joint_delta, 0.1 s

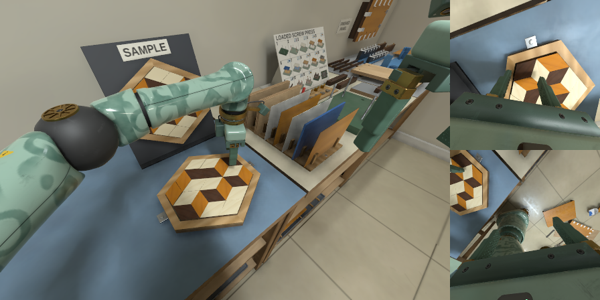R joints 151 60 -94 121 -103 136 -164, 379 -257 280, 0 0 -100, 0 -100 0, 110. L joints 107 -5 -89 57 127 -112 11, 591 -49 62, 0 2 -100, -100 -5 0, 55. Torso joints 183. Base. Camera 222 -6 420, 73 -5 -68, -7 -100 0

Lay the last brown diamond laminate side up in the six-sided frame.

R501499501500500501500500 L557522493541571472565500 B500500500
